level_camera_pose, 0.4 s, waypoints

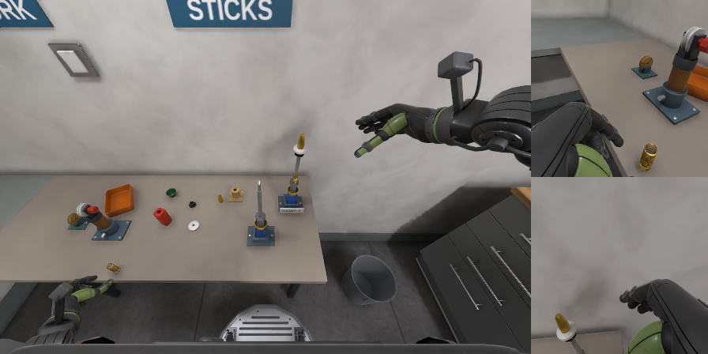R 221 270 362, -63 74 23, 34 0 94, 96, tips 15 -12 123, 21 106 124, 4 106 125, -13 107 122, -28 104 102. L -490 626 140, 12 76 64, 98 1 -20, 23, tips 15 -20 124, 16 -74 125, 6 -43 74, -10 -40 66, -21 -39 59. Base. Head 0 49. Camera 674, 0 75 66, 100 0 0
R555568340437574523534500594096t500500500i500500500m500500500r500500500l500500500 L377657285512576564598501480023t500500500i500500500m500500500r500500500l500500500 B500500500 E500500

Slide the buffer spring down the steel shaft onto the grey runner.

R555567340437574523534500594096 L378658287512576564598500482023t499500500r500500499
